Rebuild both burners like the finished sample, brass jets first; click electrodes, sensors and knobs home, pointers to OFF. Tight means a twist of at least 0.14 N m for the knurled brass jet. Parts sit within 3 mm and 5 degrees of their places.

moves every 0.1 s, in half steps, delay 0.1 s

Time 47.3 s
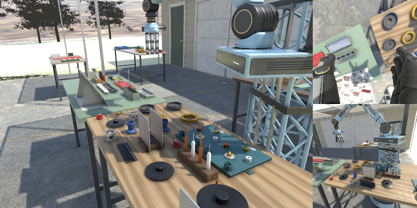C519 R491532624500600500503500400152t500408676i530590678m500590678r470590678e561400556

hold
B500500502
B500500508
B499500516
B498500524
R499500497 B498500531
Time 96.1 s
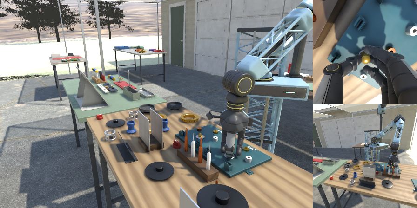C519 R571614432500600500542500591017t500481676i530506674m500522678r470507674e655471460

R500500500500500500500
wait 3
Rt500515493m500484495
Rt500507498m500493498
Rt500499500m500500501
Ri500501500m500501500r500501500
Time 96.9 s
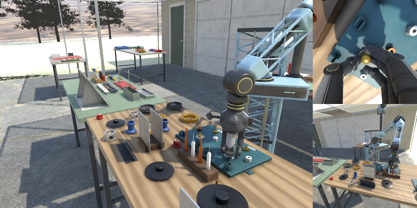C519 R571614432500600501542499591018t500481676i530506674m500522679r470507674e655472460

Ri500502500r500502500
Rt500500499m500501499
Rt500498499i500503500m500502499r500503500
Rt500494499i500509501m500506499r500509501
Rt500492500i500514503m500506500r500513503
Rt500494500i500514503m500503500r500513503
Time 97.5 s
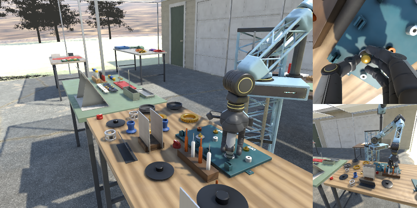C519 R571614432500600500542500591030t500475675i530515675m500528678r470515675e655472460

R499498502t500498501m500499500r500508503
R497486503t500497500i500508501m500501500r500508502
R493468506498498499500t500496500i500507501m500502500r500507501
R479438516498492499500m500502500
R460412532500486500500m500499500
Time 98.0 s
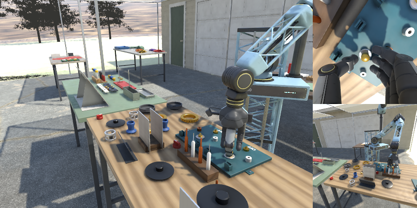C519 R570610433500600500541500591037t500470676i530527678m500530678r470527678e655469462

R436398551500478500500m500499500
R416398564500472500500r500501500
R402416572500468500500
R399442575503466499500e430474533
R398470577503464499500e424490520
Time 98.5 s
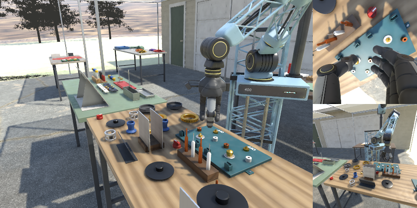C519 R550585449500600499518501598038t500468676i530529678m500529678r470529678e645454476

R398490577502464501500
R396500576500466500500
R399502575500466500500
R398500577499464502500
R400500578499464502500
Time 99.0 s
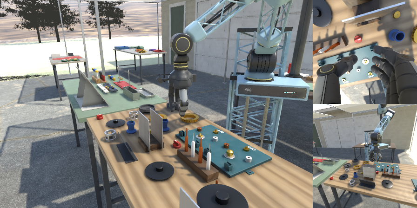C519 R522583470500600500484500599038t500468676i530529678m500529678r470529678e622453482

R400500578500466500500
R399500575500466500500e414520523
R406502569499468502500
R417508563499470502500
R436526551499478502500
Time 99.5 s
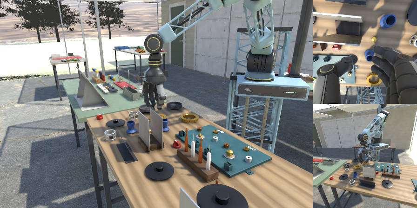C519 R494583492500600500451500587038t500468676i530529678m500529678r470529678e594458491

R456546532499486502500
R479568516500492500500
R494584504
R502588501
R502578501
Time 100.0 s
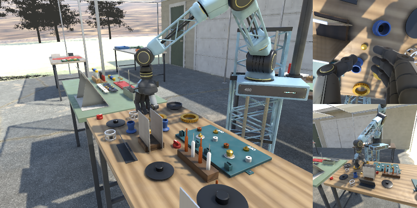C519 R487600497501600500445501583038t500468676i530529678m500529678r470529678e584466491

R500556500
R500536500
R503516499
R502504501
hold
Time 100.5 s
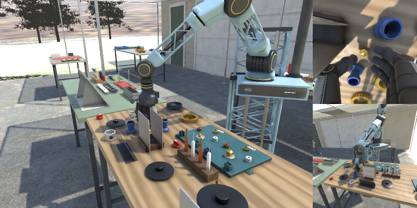C519 R488611497501600500445501583038t500468676i530529678m500529678r470529678e579472489

hold
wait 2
R500488500500488500500
R501476498499474502500
R499476497499450502500e506478517
R500482496500428500500
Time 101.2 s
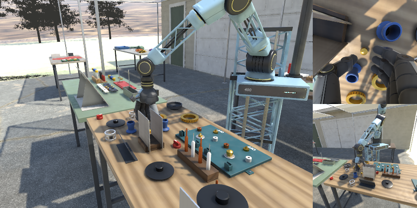C519 R487608497499600499434500575038t500468676i530529678m500529678r470529678e580470491

R498492493501420498500
R500498496500422500500
R501510496500440500500
R501518498500462500500
R499522497500482500500
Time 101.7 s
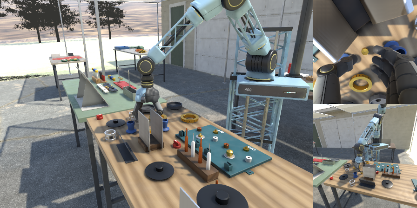C519 R487608495500600500402500519038t500468676i530529678m500529678r470529678e577466498

R500520500
hold
R500504500
hold
hold
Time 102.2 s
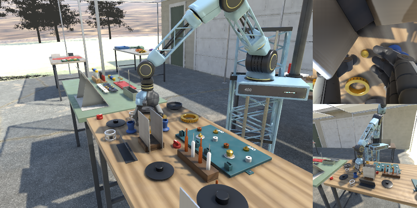C519 R487611495500600500401500515038t500468676i530529678m500529678r470529678e576467498

R502506501
R502516501t500501500i500499500m500498500r500499500
R500528500i500501500m500499500r500501500
R500536500498500499500t500503500i500499500m500499500r500499500
R500530500t500501500m500499500
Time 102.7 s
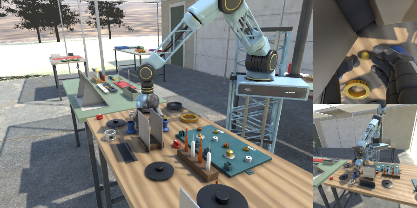C519 R487616495500600500401500515036t500469676i530529678m500528678r470529678e574469498

R501520503t500499500i500501500m500500501r500501500
R502510501t500502500i500499500m500498500r500499500
R502504501t500505499i500497500m500497500r500497500
Rt500508498i500496499m500496499r500496499
Ri500496499m500495499r500496499
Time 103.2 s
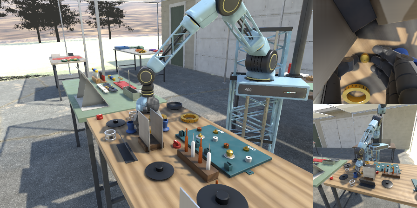C519 R487619495500600499401500515032t500472675i530527678m500527678r470528678e572471498

Rt500505498i500497499r500496499
Rt500503500i500497500m500496500r500497500
Rt500503500m500497500
Rm500497500
Rt500503500i500498500m500496500r500498500
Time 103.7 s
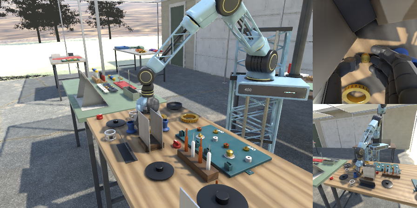C519 R487619495500600499401500515022t500478674i530523677m500524677r470523677e572471498

R500500500500500500500i500498500r500498500
Ri500498500m500495500r500498500
Rt500503499i500498500m500495499r500498500
Rt500504499i500498500r500498500
Rm500495499
R500496500
R500482500t500504499i500499500m500494499r500499500
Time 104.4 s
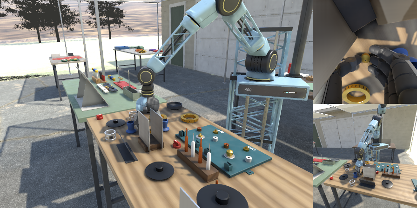C519 R487619495499600499401500515021t500479674i530519677m500523678r470520677e572471498

R500458500
R502426501i500499500m500493498r500499500
R502404501r500499500
R500394500t500505499i500499500
R501394498500494500500
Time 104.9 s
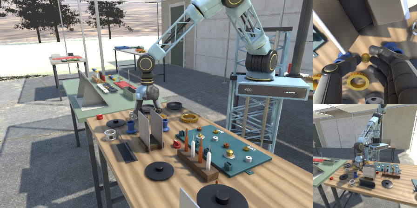C519 R487601496499600499401499515020t500479675i530518677m500523678r470519677e578463501

R508394497500480500500
R520400493501462498500i500499500m500493498r500499500
R535420487501440498500
R543446482500420500500m500492498
R550474480500408500500
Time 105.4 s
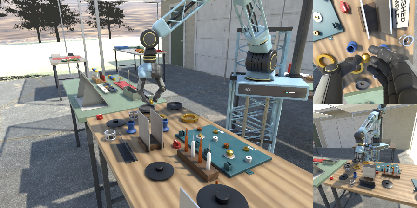C519 R493577493499600499402499479020t500480675i530517677m500523678r470518677e590449509

R552492481500404500500e525472529
R554500482500400500500
R557500479500398500500
R556498481500398500500
R555500480501398498500
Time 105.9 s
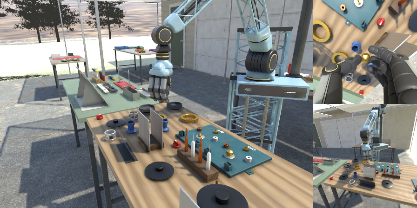C519 R507575488499600498459498409020t500480675i530517677m500523678r470517677e597441519

R555500480501398498500
R556500481500398500500
R556498481500400500500
R554498482500402500500
R552500481500402500500
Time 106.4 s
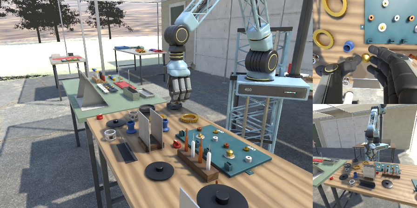C519 R522574482500600499551499414020t500480675i530517677m500523678r470517677e602436527

R554502482500402500500
R554512482501402498500
R552526481501402498500
R552548481498402499500
R556568483498400499500
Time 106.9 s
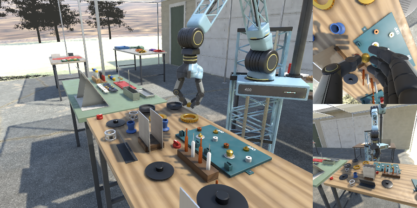C519 R537579477500600500600500490020t500480675i530517677m500523678r470517677e605433532

R551584483500408500500
R542590484500420500500
R532586489498442499500e441534486
R521576495498466499500e437536498
R510554497500484500500e448530502
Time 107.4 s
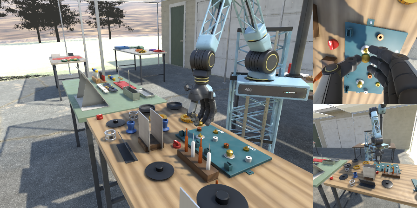C519 R548601473500600500581500558020t500479675i530517677m500523678r470517677e593440528

R504534500500494500500e466520500
R502516501
hold
Rt500503499i500499500m500497500r500499500
Rt500503499i500498500r500498500
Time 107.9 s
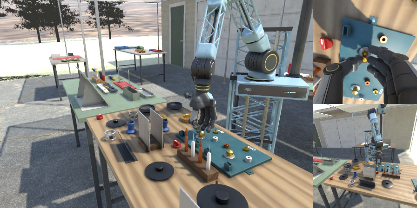C519 R549608473500600500578500562009t500483674i530517677m500516677r470517677e585444528

Rt500498502i500500501m500501501r500500501
Rt500500502i500497501m500498501r500498501
Rt500500502m500497501r500497501
Rt500502501i500496500r500496500
Rt500504500i500495500m500495500r500495500
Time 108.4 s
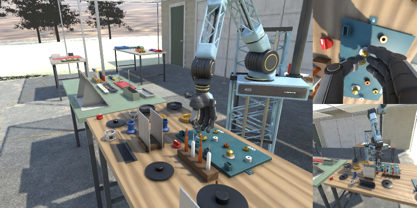C519 R549608473500600500579500562006t500484675i530514678m500514678r470515678e585444528

Rt500504500i500495500m500495500r500495500
Rt500504500i500495500m500495500r500496500
Rt500504500i500496500m500496500r500495500
Rt500501500i500499500m500499500r500499500
Rt500503499i500498500m500497499r500498500
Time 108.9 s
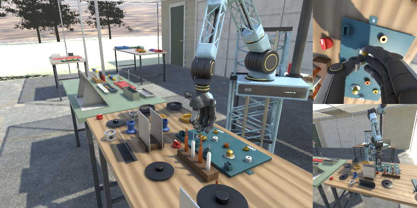C519 R549608473500600500579500562000t500488676i530508678m500509679r470508678e585444528

Rt500503499
hold
hold
Rt500503499m500496499
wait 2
R500494500m500497499
R500486500t500496500i500506500m500503499r500506500e501496515
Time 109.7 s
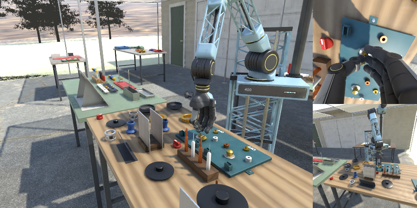C519 R549608473500600500579500562000t500489676i530506678m500509679r470507678e585444529

R500482500t500485501i500518501m500515500r500517501e499496521
R500484500t500478500i500524500m500521499r500524500e497496518
Rt500480500i500521500m500520500
hold
Rr500505500
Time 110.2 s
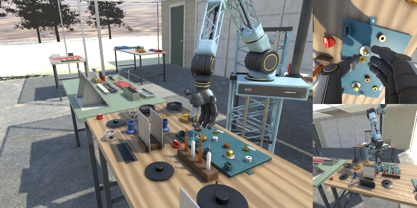C519 R549604473500600500579500562032t500471676i530527678m500527678r470528678e585443532

hold
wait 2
Rm500501500r500501500
Rt500492503i500513503m500509502r500513503
Rt500473506i500538503m500527505r500538504
Rt500455503i500574489m500545502r500574490
